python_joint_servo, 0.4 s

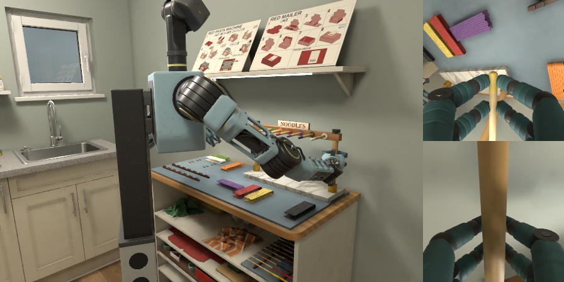R joints 49 5 -57 39 -6 23 -42, 703 48 1060, 69 72 0, -72 69 0, 5, tips 19 -10 131, 19 11 131, -19 10 131, -19 -10 131. L joints -35 26 61 127 83 -97 -100, 295 429 1077, 47 -38 -80, 4 91 -41, 3, tips 18 9 130, 19 -10 131, -19 -10 131, -19 9 131. Torso joints 841. Base. Camera -85 -911 1368, 25 95 -20, 96 -26 -2
right.servo_j([0.860, 0.080, -0.988, 0.684, -0.113, 0.407, -0.741])
right.gripper.move(0.005)
right.move_thumb(0.019, -0.010, 0.131)
right.move_index(0.019, 0.011, 0.131)
right.move_middle(-0.019, 0.010, 0.131)
right.move_ring(-0.019, -0.010, 0.131)
left.servo_j([-0.616, 0.450, 1.058, 2.219, 1.447, -1.700, -1.748])
left.gripper.move(0.003)
left.move_thumb(0.018, 0.009, 0.130)
left.move_index(0.019, -0.010, 0.131)
left.move_middle(-0.019, -0.010, 0.131)
left.move_ring(-0.019, 0.009, 0.131)
torso.move(0.841)
base.move(0.000, 0.000, 0.000)

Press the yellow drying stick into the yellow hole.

right.servo_j([0.859, 0.081, -0.988, 0.684, -0.113, 0.408, -0.741])
right.move_thumb(0.019, -0.011, 0.131)
right.move_middle(-0.019, 0.010, 0.132)
left.servo_j([-0.338, 0.692, 0.729, 2.206, 1.586, -1.666, -1.080])
left.gripper.move(0.000)
left.move_thumb(0.018, -0.008, 0.121)
left.move_index(0.019, 0.016, 0.114)
left.move_middle(-0.019, 0.016, 0.114)
left.move_ring(-0.019, -0.019, 0.114)
